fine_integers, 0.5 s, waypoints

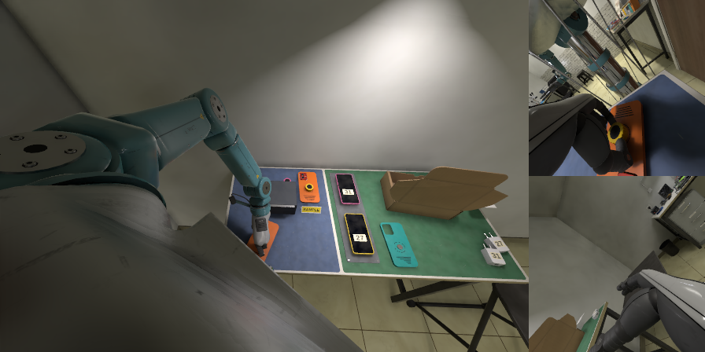R 202 -508 104, 81 57 12, 58 -81 -11, 96, tips 15 -12 123, 21 106 124, 4 106 125. L 260 233 14, 0 -1 -100, 60 80 0, 16, tips 17 -25 106, 17 -67 107, 6 -45 63. Base. Head 42 52. Camera 80 50 730, 46 41 -79, 67 -74 0
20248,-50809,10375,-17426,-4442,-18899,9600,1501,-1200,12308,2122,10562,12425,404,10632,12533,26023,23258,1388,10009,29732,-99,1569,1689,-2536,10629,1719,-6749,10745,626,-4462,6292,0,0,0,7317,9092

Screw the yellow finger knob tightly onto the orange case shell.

20208,-50783,10360,-17445,-4443,-18880,9600,1500,-1198,12308,2123,10560,12426,403,10630,12534,25998,23402,1080,20156,24085,-16,90,1705,-3119,10437,1839,-5863,10534,628,-4468,6289,9,-6,-2,7312,9092
